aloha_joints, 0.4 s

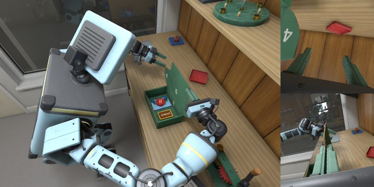R joints 132 49 -96 76 4 64 93, 603 -162 257, -2 100 0, 100 2 -1, 2. L joints 117 54 -70 121 -131 60 51, 611 167 177, 81 -35 -47, 40 92 0, 67. Torso joints 298. Base. Camera 286 -560 816, 14 62 -77, 97 -26 -4
[2.038, 0.935, -1.215, 2.119, -2.285, 1.053, 0.887, 0.61, 2.310, 0.855, -1.668, 1.334, 0.069, 1.117, 1.624, 0.02, 0.298, 0.000, 0.000, 0.000]

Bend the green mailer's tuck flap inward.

[2.038, 0.934, -1.215, 2.117, -2.285, 1.051, 0.885, 0.61, 2.240, 0.896, -1.571, 1.407, 0.000, 1.082, 1.298, 0.00, 0.298, 0.000, 0.000, 0.000]
